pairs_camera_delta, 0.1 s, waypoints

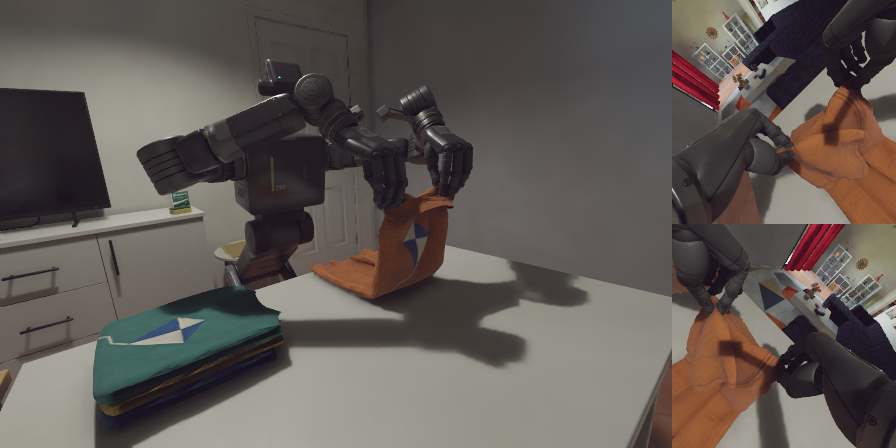R 90 -41 531, 18 96 20, 78 -2 -63, 0, tips 18 46 122, 22 61 127, 2 57 125, -13 50 122, -28 52 109. L 220 -71 618, 5 99 11, -33 -9 94, 0, tips 16 -38 124, 22 -52 126, 9 -53 127, -13 -47 122, -28 -49 109. Base. Camera 293, -7 -97 -22

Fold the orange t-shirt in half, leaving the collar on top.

R: position x=+11 y=+1 z=-16 rotation rx=+0.6 ry=+0.3 rz=+0.6 thumb thumb_x=+3 thumb_y=+30 thumb_z=-18 index index_x=-2 index_y=-25 index_z=-11 middle middle_x=+2 middle_y=-12 middle_z=-6 ring ring_x=+0 ring_y=+0 ring_z=+0 little little_x=+0 little_y=+0 little_z=+0 | L: position x=+10 y=+2 z=-15 rotation rx=+0.3 ry=-0.5 rz=+0.2 thumb thumb_x=+5 thumb_y=-39 thumb_z=-22 index index_x=-4 index_y=+24 index_z=-12 middle middle_x=-4 middle_y=+13 middle_z=-8 ring ring_x=+0 ring_y=+1 ring_z=+0 little little_x=+0 little_y=+0 little_z=+0 | base forward=+0 left=+0 turn_left=+0.0
